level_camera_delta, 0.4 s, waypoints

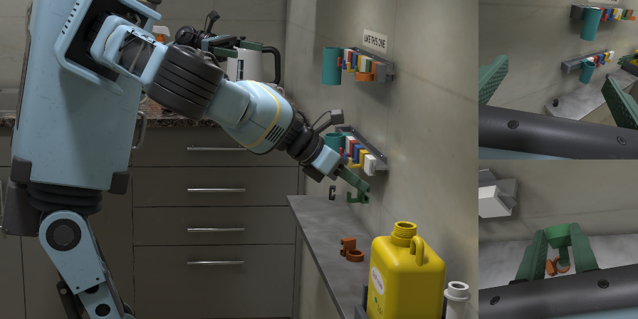R 249 399 1344, 79 58 18, 23 -1 -97, 27. L 23 203 1989, 81 7 -59, -59 9 -80, 110. Base. Camera 572, 0 25 97, 100 -2 0

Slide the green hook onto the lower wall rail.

R529463512500517500473 B500500500
